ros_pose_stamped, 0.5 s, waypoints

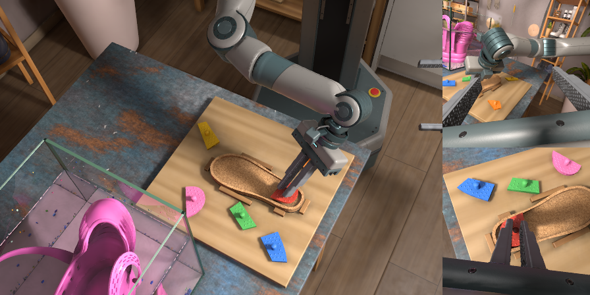R 733 25 71, 42 -39 -82, -68 -73 0, 13. L 531 269 260, 20 -98 -7, -90 -21 38, 128. Camera 1275 126 1124, -49 -23 -84, -32 95 -7
right_pose: {position: {x: 0.7329, y: 0.0251, z: 0.0710}, orientation: {x: 0.887, y: -0.350, z: 0.281, w: 0.110}}
right_gripper: {position: 0.0129}
left_pose: {position: {x: 0.5313, y: 0.2691, z: 0.2597}, orientation: {x: 0.645, y: -0.344, z: 0.436, w: 0.524}}
left_gripper: {position: 0.1280}

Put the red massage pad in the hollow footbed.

right_pose: {position: {x: 0.7339, y: 0.0271, z: 0.0619}, orientation: {x: 0.887, y: -0.350, z: 0.282, w: 0.110}}
right_gripper: {position: 0.0000}
left_pose: {position: {x: 0.5314, y: 0.2689, z: 0.2597}, orientation: {x: 0.645, y: -0.344, z: 0.437, w: 0.524}}
